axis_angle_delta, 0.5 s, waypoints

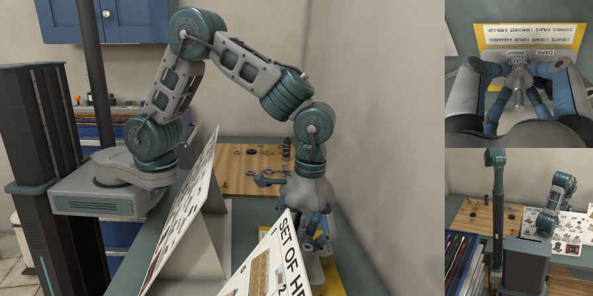R 568 -200 895, 0 0 -100, 71 70 0, 43, tips 0 -31 156, 31 0 157, 0 31 157, -30 0 157. Base. Camera 447 -700 1292, -10 93 -36, 99 11 0

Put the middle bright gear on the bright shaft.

position: 0.0 0.0 0.1; rotation: -0.46 -0.88 -0.11 0.1; gripper: 4.2; thumb: 0.0 -0.1 0.0; index: 0.1 0.0 0.0; middle: 0.0 0.2 0.0; ring: -0.1 0.0 0.0
